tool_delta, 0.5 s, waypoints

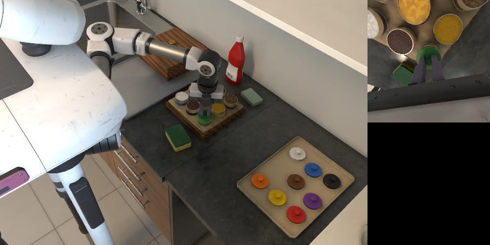R 86 868 825, 0 100 0, 99 0 -11, 14. Base. Camera 951, 1 75 67, 100 -1 0

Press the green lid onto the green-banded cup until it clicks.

R500500518500500500486 B500500500
